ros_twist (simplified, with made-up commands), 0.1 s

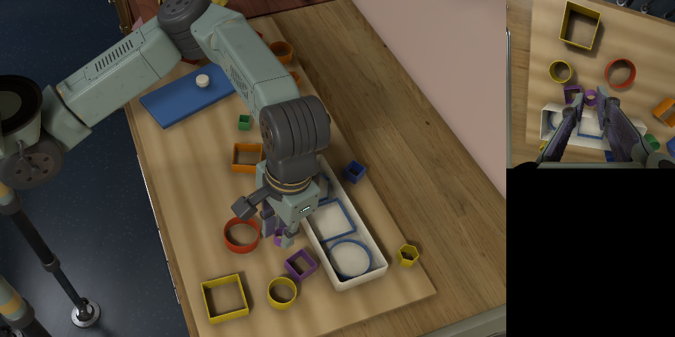R 590 -292 1003, -1 0 -100, -23 97 0, 20. Base. Camera 402 -672 1727, 21 56 -80, 94 -34 1

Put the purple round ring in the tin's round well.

twist: {linear: {x: 0.206, y: -0.096, z: -0.001}, angular: {x: 0.00, y: 0.00, z: 0.00}}
gripper: {position: 0.018}
cmd_vel: {linear: {x: 0.000, y: 0.000}, angular: {z: 0.00}}
